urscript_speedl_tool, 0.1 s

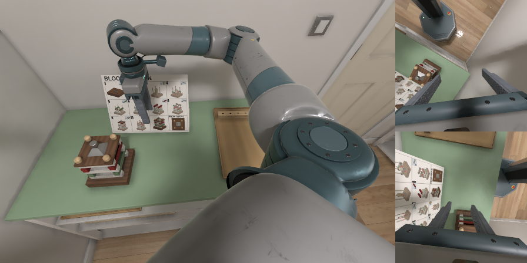R -185 428 438, 0 100 0, 4 0 -100, 60. L -565 245 67, 0 100 0, -70 0 -72, 128. Base. Head -46 50. Camera 1485, 0 77 64, 100 0 0

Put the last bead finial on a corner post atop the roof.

halt
